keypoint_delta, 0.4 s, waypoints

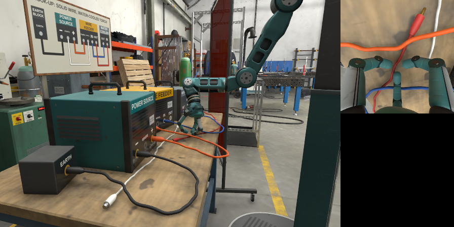R 94 328 1009, -15 99 0, -54 -8 84, 25, tips 0 -21 136, 18 11 136, -18 10 136. Base. Camera 344, 0 22 98, 100 1 0

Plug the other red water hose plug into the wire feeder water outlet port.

R499520501505500495500500502t500500500i500500500m500500500 B500500500
